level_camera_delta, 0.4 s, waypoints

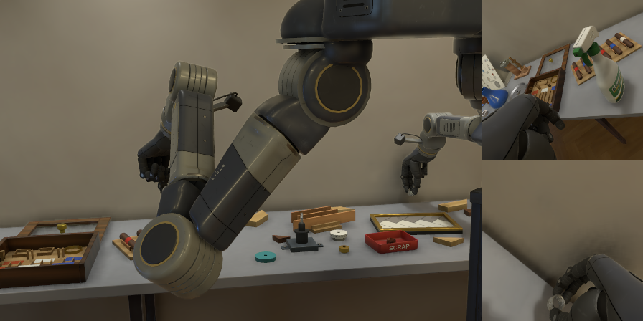R 498 430 1640, 0 100 0, -18 0 98, 13, tips 15 32 124, 24 61 125, 6 59 125, -10 40 63, -21 39 57. L -137 262 1019, 0 100 0, 60 0 -80, 31, tips 15 -15 124, 15 -78 125, 7 -44 74, -10 -40 66, -21 -39 60. Base. Camera 487, -1 20 98, 100 3 0

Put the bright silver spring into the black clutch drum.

R467426471500479500487t503529487i497481493m499485493r500500496l500501497 L500500500500500500501t500501500i500500500m500500500r500500500l500500500 B500500500
